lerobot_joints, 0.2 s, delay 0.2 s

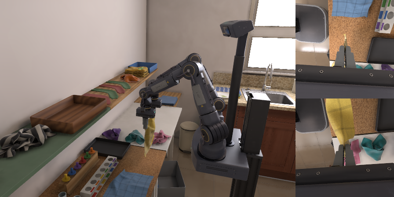R joints -24 34 -6 95 -18 60 120, 469 -92 1053, 0 0 -100, 100 0 0, 3. L joints -50 42 -42 94 6 58 -79, 470 90 1052, 0 3 -100, 100 0 0, 2. Torso joints 593. Base. Camera 113 1266 1670, 27 -91 -33, -96 -29 1
{"right_j1.pos": -24.2, "right_j2.pos": 33.9, "right_j3.pos": -5.7, "right_j4.pos": 94.5, "right_j5.pos": -18.3, "right_j6.pos": 59.6, "right_j7.pos": 119.6, "right_grip.pos": 3, "left_j1.pos": -49.9, "left_j2.pos": 41.7, "left_j3.pos": -42.5, "left_j4.pos": 93.9, "left_j5.pos": 6.4, "left_j6.pos": 58.4, "left_j7.pos": -79.4, "left_grip.pos": 2, "t1.pos": 592.9, "forward.pos": 0.0, "left.pos": 0.0, "turn_left.pos": 0.0}

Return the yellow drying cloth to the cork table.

{"right_j1.pos": -24.4, "right_j2.pos": 37.2, "right_j3.pos": -7.0, "right_j4.pos": 91.5, "right_j5.pos": -20.5, "right_j6.pos": 54.3, "right_j7.pos": 120.3, "right_grip.pos": 5, "left_j1.pos": -47.0, "left_j2.pos": 43.4, "left_j3.pos": -41.7, "left_j4.pos": 91.7, "left_j5.pos": 6.5, "left_j6.pos": 52.9, "left_j7.pos": -80.6, "left_grip.pos": 0, "t1.pos": 592.9, "forward.pos": 0.0, "left.pos": -0.1, "turn_left.pos": 0.0}
